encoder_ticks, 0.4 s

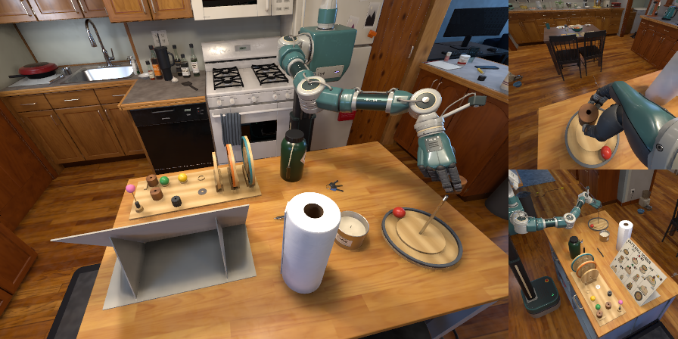R joints 77 7 -70 57 32 -67 104, 786 59 229, 35 44 -83, 77 -64 -2, 34, tips 14 17 124, 23 67 125, 6 65 126, -10 43 56, -22 42 51. Torso joints 816. Base. Camera 1122 -534 667, -76 14 -64, 21 98 -4
2928,2123,1251,2693,2409,1281,3227,34,14,17,124,23,67,125,6,65,126,-10,43,56,-22,42,51,816,0,0,2048

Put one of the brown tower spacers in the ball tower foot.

2937,2116,1247,2670,2413,1278,3204,19,16,40,119,22,56,122,6,53,121,-10,44,56,-22,42,51,816,0,0,2048
